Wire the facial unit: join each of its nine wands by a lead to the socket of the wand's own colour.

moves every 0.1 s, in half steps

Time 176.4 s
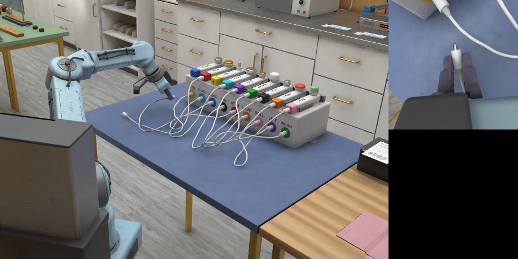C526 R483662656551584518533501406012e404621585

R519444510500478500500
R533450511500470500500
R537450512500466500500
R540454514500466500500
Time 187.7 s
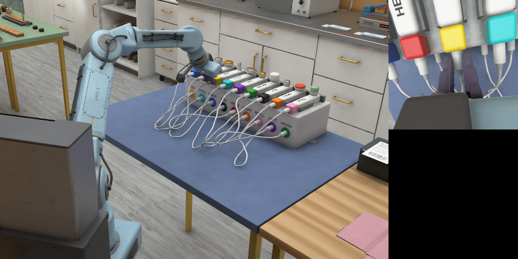C526 R519644644538585536568500427012e436597575

hold
R508500507
R502500502
hold
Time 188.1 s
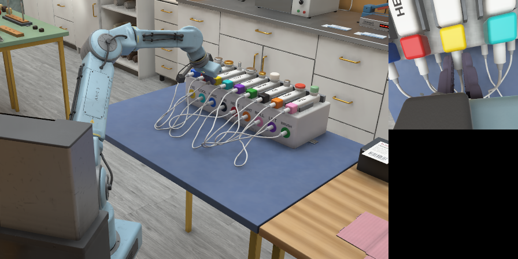C526 R519644644539585536568500427012e435597575

R502500500
hold
hold
R500500502500500500524
hold
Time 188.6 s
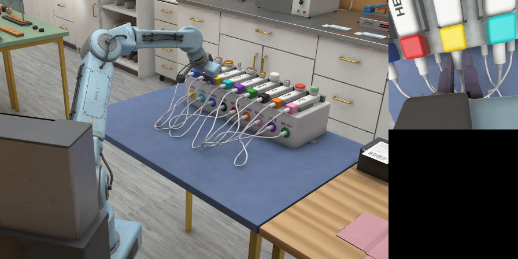C526 R519644644539585536568500427015e435597575

hold
hold
R498498498
R488480492
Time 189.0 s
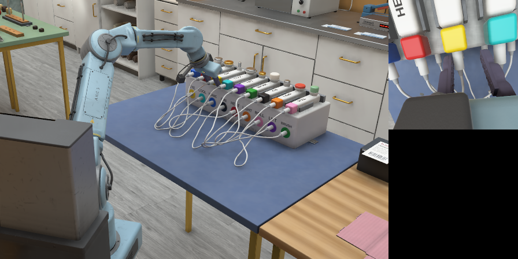C526 R519644644539585536568500427036e435597575

R478458484
R468438474e467470472
R464430465
R461426461
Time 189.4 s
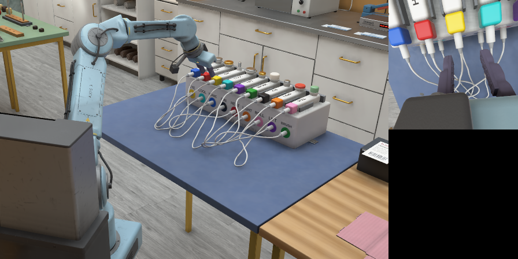C526 R512632639539585536568500427036e429590569

R465428461
R470440468
R478456476
R489478488
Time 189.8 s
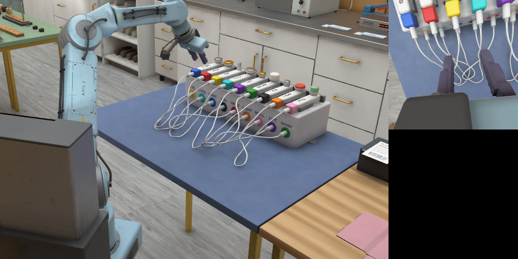C526 R506619632539585536568500427036e425583560

hold
R500500500
hold
hold
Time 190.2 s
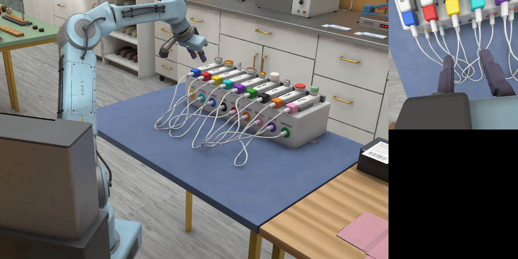C526 R505618631539585536568500427036e424582559

hold
hold
hold
hold
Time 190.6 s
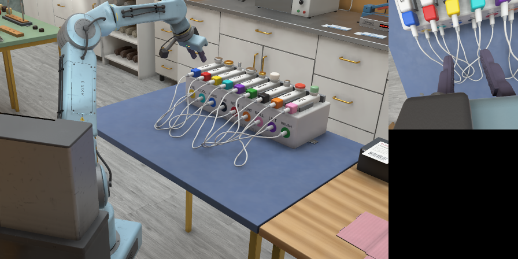C526 R505618631539585536568500427036e424582559

done
